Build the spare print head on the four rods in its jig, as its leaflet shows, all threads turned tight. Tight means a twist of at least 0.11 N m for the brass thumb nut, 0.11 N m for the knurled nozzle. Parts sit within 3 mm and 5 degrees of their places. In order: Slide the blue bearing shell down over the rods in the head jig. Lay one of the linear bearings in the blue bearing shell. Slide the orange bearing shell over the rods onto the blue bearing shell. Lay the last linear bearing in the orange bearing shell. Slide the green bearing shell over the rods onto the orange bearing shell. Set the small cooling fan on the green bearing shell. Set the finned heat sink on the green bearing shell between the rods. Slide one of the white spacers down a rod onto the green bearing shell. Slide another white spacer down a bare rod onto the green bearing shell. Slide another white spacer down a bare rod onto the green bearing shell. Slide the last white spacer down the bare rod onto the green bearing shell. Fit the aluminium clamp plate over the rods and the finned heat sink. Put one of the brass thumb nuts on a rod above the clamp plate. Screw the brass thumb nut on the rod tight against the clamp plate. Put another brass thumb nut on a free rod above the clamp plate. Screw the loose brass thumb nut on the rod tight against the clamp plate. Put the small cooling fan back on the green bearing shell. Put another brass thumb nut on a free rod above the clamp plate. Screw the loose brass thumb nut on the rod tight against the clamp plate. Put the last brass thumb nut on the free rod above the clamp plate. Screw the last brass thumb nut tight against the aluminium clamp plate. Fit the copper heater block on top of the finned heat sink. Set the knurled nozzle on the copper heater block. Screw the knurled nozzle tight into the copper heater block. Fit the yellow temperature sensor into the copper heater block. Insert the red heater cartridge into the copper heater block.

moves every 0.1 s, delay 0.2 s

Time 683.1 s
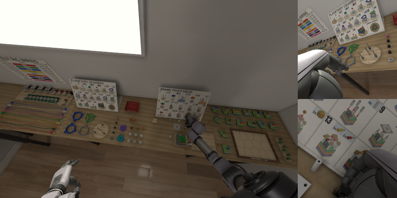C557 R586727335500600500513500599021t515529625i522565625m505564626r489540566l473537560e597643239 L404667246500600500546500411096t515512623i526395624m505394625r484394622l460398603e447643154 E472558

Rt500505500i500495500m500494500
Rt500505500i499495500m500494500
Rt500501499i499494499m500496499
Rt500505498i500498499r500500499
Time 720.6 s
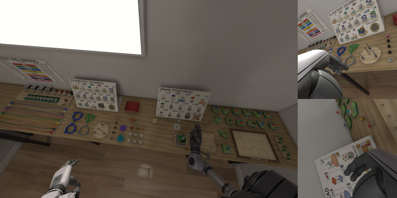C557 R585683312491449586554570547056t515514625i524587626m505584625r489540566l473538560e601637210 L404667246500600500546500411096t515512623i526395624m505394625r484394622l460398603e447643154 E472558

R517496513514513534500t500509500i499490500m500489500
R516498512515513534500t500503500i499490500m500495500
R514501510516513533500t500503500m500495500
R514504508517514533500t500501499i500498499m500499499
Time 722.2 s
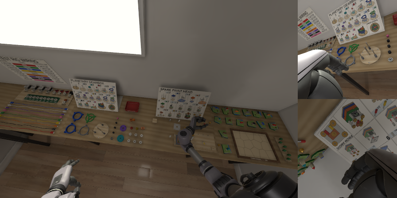C557 R605689322599492510494535593024t515527625i522567625m505566625r489540566l473538560e585647230 L404667246500600500546500411096t515512623i526395624m505394625r484394622l460398603e447643154 E472558

R497512506517514523500
R493515508521517527500
R492516507522519527500
R490517507522519526500
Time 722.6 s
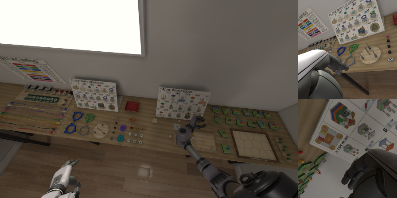C557 R604693323599512497501519598024t515527625i522567625m505566625r489540566l473538560e583648232 L404667246500600500546500411096t515512623i526395624m505394625r484394622l460398603e447643154 E472558

R487516508523520526500
R484516508522521525500
R483516509522522525500
R481514510521523524500
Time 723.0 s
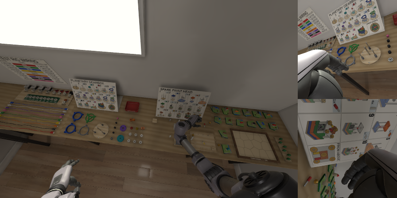C557 R599702326583552481527491596024t515527625i522567625m505566625r489540566l473538560e578649239 L404667246500600500546500411096t515512623i526395624m505394625r484394622l460398603e447643154 E472558

R479513511521524523500
R477512512520525522500
R476512512519526522500
R475511512518527521500
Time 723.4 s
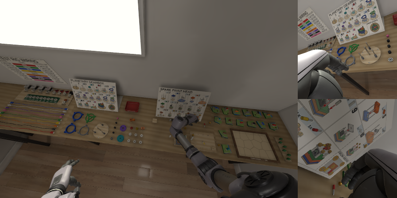C557 R589710330551583479564480575024t515527625i522567625m505566625r489540566l473538560e572649246 L404667246500600500546500411096t515512623i526395624m505394625r484394622l460398603e447643154 E472558

R474510512518528520500
R476507511515526517500
R479505509512523515500
R483504507508518511500
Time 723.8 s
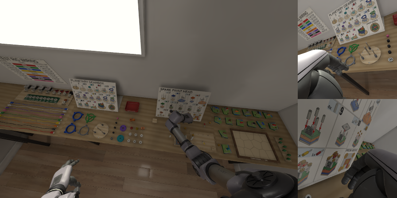C557 R577715336517598490592488538024t515527625i522567625m505566625r489540566l473538560e566648253 L404667246500600500546500411096t515512623i526395624m505394625r484394622l460398603e447643154 E472558

R487503505505513508500
R493501503503506504500
hold
hold
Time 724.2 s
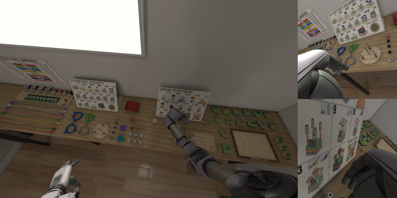C557 R569717339500600500599500513024t515527625i522567625m505566625r489540566l473538560e562647258 L404667246500600500546500411096t515512623i526395624m505394625r484394622l460398603e447643154 E472558

hold
R499520506
R498537511
R497528509
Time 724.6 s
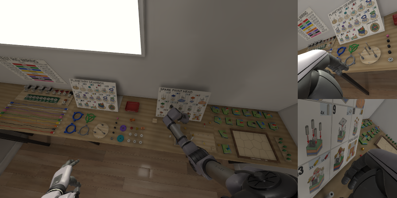C557 R569716339500600500599500513024t515527625i522567625m505566625r489540566l473538560e562647258 L404667246500600500546500411096t515512623i526395624m505394625r484394622l460398603e447643154 E472558

R499509503
hold
hold
Rt500503500i500498500m500498500
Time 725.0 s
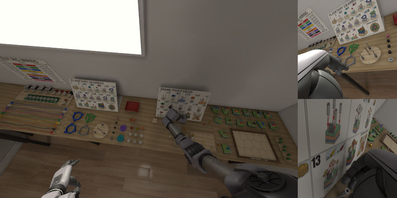C557 R568727342500600500599500513024t515527625i522567625m505566625r489540566l473538560e558645265 L404667246500600500546500411096t515512623i526395624m505394625r484394622l460398603e447643154 E472558

Rt500507500i500495500m500495500
Rm500495500
Rt500506500i500495500m500495500
Rt500505500i500495500m500495500
Rt500505500i500495500m500495500
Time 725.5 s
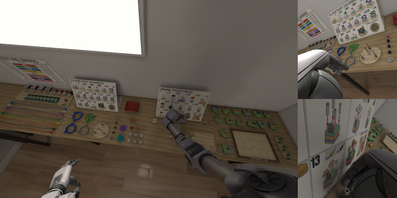C557 R568727342500600500599500513015t515533625i522563625m505562625r489540566l473538560e558645265 L404667246500600500546500411096t515512623i526395624m505394625r484394622l460398603e447643154 E472558

Rt500505500i499495500m500495500
Rt500502500i499494500m500497500
Rt500504499i500498499
Rt500509497i500498498m500497498r500500499l500500499
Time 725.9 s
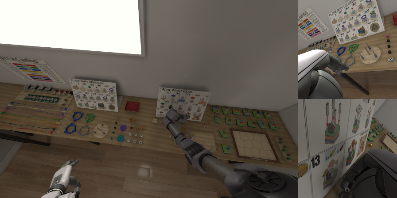C557 R569727342500600500599500513005t515537625i521558626m505557626r489540566l473538560e558645265 L404667246500600500546500411096t515512623i526395624m505394625r484394622l460398603e447643154 E472558

Rt501513495i500497498m500495497r500500497l500500497
Rt501511497
Rt501509497r500500497l500500497
Rr500500497
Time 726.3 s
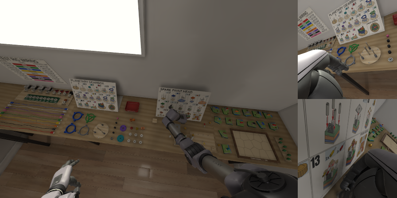C557 R569727342500600500599500513002t515539625i521556625m505557626r489540565l473538558e558645265 L404667246500600500546500411096t515512623i526395624m505394625r484394622l460398603e447643154 E472558

Rr500500497l500500498
hold
Rr500501497l500501498
R500498499
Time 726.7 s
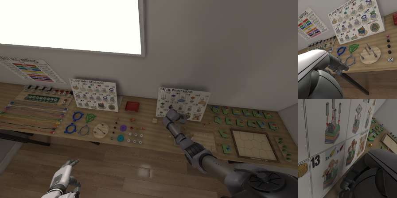C557 R569727342500600500599500513002t515539624i521556625m505557626r489540561l473538555e558645265 L404667246500600500546500411096t515512623i526395624m505394625r484394622l460398603e447643154 E472558

R499486495500496500500
R498473487500489500500r500501498l500501498
R496467475500480500500
R494466465500472500500t501510497i500495499m500493497r500501499
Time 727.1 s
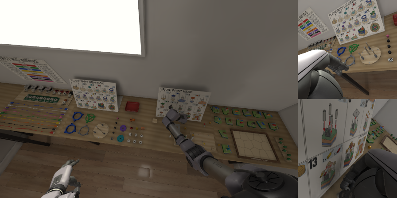C557 R568723341500600500598500518002t515539624i521556625m505557626r488541558l473539553e559646262 L404667246500600500546500411096t515512623i526395624m505394625r484394622l460398603e447643154 E472558

R493468460499468500500t501511496i500494498r500501499l500501499
R494470460499467500500t501512496
R494473461500467500500
R494475461500467500500
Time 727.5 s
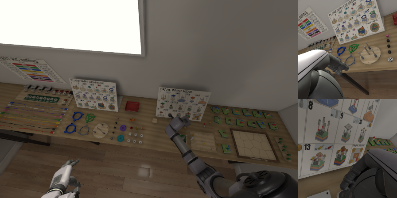C557 R565709326500600500583500556002t515539624i521556625m505557626r488542556l472540551e569650238 L404667246500600500546500411096t515512623i526395624m505394625r484394622l460398603e447643154 E472558

R493481464500470500500m500493496
R494487469500474501500
R496497478500482501500
R498505487500489500500
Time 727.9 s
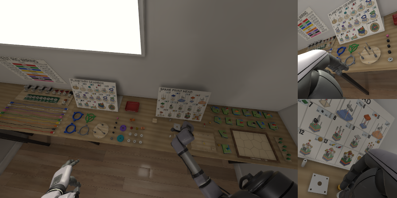C557 R563699311501600500551500586001t515539624i521555625m505557625r488543556l472540551e577646214 L404667246500600500546500411096t515512623i526395624m505394625r484394622l460398603e447643154 E472558

Rt501510497i500496499m500494498
R500502499500499501500t501508497i500497499
hold
hold
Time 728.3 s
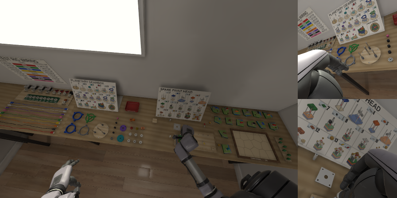C557 R562700306500600500538500593002t515539625i521556625m505557625r488543556l472540551e580643206 L404667246500600500546500411096t515512623i526395624m505394625r484394622l460398603e447643154 E472558

hold
R499500499
R498501499500500498500
R497502499501500496500
R497502499501500496500
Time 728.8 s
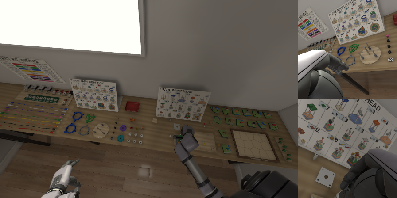C557 R562700306500600500538500593002t515539624i521556625m505556626r488543556l472540551e580643206 L404667246500600500546500411096t515512623i526395624m505394625r484394622l460398603e447643154 E472558

R497503498501500496500
R498504499
R499505500
R501506500
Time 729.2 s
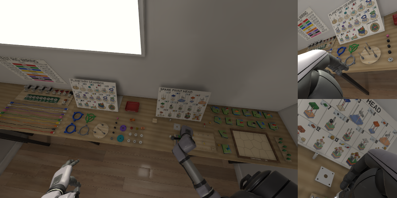C557 R561701305505600501538497593002t515539624i521556625m505556626r488543556l472540551e576643205 L404667246500600500546500411096t515512623i526395624m505394625r484394622l460398603e447643154 E472558

R500506500
R500505500
R500505500
R500506500
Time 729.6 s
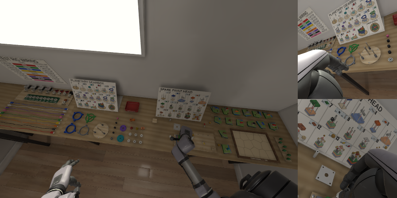C557 R561703305506600502538496593002t515539624i521556625m505556626r488543556l472540551e575644205 L404667246500600500546500411096t515512623i526395624m505394625r484394622l460398603e447643154 E472558

R500506500
R500504500
hold
hold
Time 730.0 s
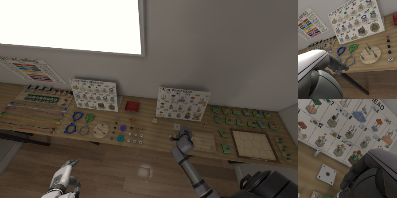C557 R561706305506600502538496593002t515539624i521556625m505556625r488543556l472540551e575644206 L404667246500600500546500411096t515512623i526395624m505394625r484394622l460398603e447643154 E472558

hold
R500505500
R500509500
R500512500
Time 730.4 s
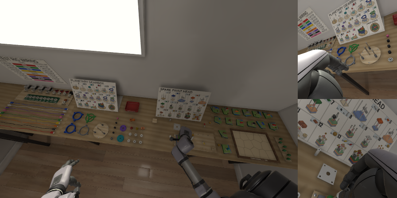C557 R561706305506600502538496593002t515539624i521556625m505556626r488543556l472540551e575644206 L404667246500600500546500411096t515512623i526395624m505394625r484394622l460398603e447643154 E472558

R500514500
R500512500
R500509500
R500506500
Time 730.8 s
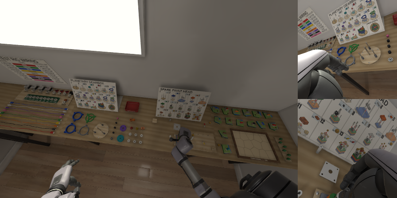C557 R561710305506600502538496593002t515539624i521556625m505556626r488543556l472540551e575644207 L404667246500600500546500411096t515512623i526395624m505394625r484394622l460398603e447643154 E472558

R500503500
hold
hold
Rt500505499i500498500m500497499
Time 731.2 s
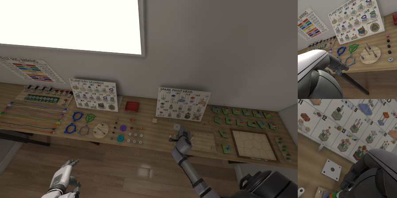C557 R561714305506600502538496593002t515539624i521556625m505556626r488543556l472540551e575644208 L404667246500600500546500411096t515512623i526395624m505394625r484394622l460398603e447643154 E472558

R500499500t500501500i500499500m500499500
R500498500t500499500i500501500m500501500
R499496500
R499492500t500499499i500501499m500501499
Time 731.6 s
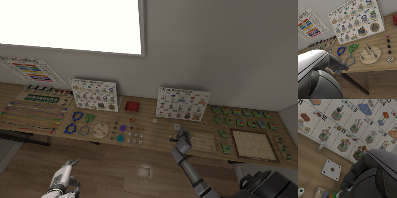C557 R561713305506600502538496593004t515538625i521556626m505557626r488543556l472540551e575644208 L404667246500600500546500411096t515512623i526395624m505394625r484394622l460398603e447643154 E472558

R500488500i500502500m500501500
R500484500t500495500i500505500m500505500
R500482499t500492500i501508500m500508499r500498505l500499504
R500488500i501506500m500505499r500499505
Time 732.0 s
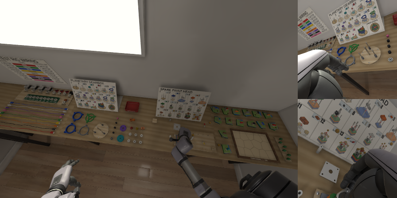C557 R561709305506600502538496593007t515536624i521558625m505559626r488543556l472540551e575644207 L404667246500600500546500411096t515512623i526395624m505394625r484394622l460398603e447643154 E472558

R500496500m500502500r500499505l500499505
Rr500499505l500499504
Rr500499505l500499504
hold
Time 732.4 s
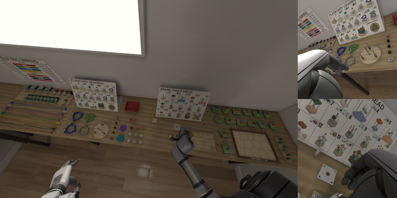C557 R561705305506600502538496593021t515529624i522565625m505565625r489541562l473539556e575644206 L404667246500600500546500411096t515512623i526395624m505394625r484394622l460398603e447643154 E472558

Rt500496501i501506502m500496498
Rt500483503i502519503m500485486
Rt500470501i503530501m500479468
Rt500466498i503531498m500487461
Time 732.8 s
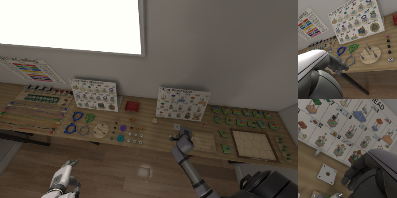C557 R561705305506600502538496593024t515526625i522569627m505562624r489540566l473538559e575644206 L404667246500600500546500411096t515512623i526395624m505394625r484394622l460398603e447643154 E472558

Rt500476496m500495467
Rm500500483
Rm500499493
Rm500500498
